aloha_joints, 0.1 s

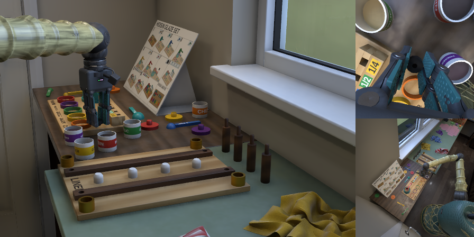R joints 135 73 44 123 -82 -82 -54, 580 -413 59, 0 -1 -100, -99 -13 0, 24. Torso joints 503. Base. Camera 89 -1734 497, 47 83 -30, 87 -50 0
[2.357, 1.280, 0.763, 2.138, -1.423, -1.434, -0.942, 0.21, 0.503, 0.000, 0.000, 0.000]

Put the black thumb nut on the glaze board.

[2.346, 1.203, 0.816, 2.139, -1.367, -1.429, -1.235, 0.14, 0.503, 0.000, 0.000, 0.000]
